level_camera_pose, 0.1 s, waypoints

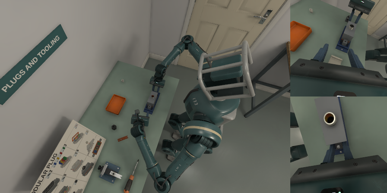R 98 1037 654, -12 94 -32, -93 0 36, 26. L -3 973 440, 13 58 81, 99 -1 -16, 63. Base. Camera 1096, 1 86 51, 100 -2 0
R524759413488594468407500536026 L499743360513558581599499484063 B500500500

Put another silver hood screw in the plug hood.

R524759414487594468407499536028 L499743359
